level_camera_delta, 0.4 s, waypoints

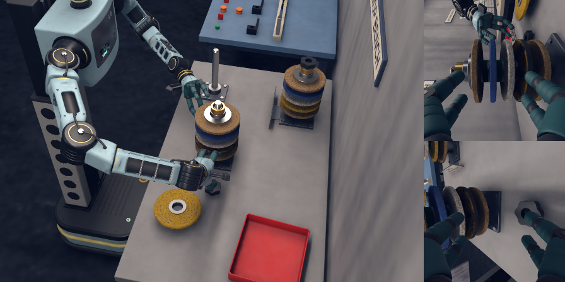R 23 1172 983, 28 67 69, -11 74 -67, 79, tips 19 -48 131, 19 48 131, -19 47 131, -19 -47 131. L -10 1135 1239, 39 5 -92, -2 100 5, 78, tips 19 47 131, 19 -47 131, -19 -47 131, -19 47 131. Base. Camera 1291, 2 73 69, 100 -2 0

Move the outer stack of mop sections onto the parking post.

R491479510536511490499t500499500i500500500m500500500r500500500 L501500500500500500501t500500500i500499500m500499500r500501500 B500500500
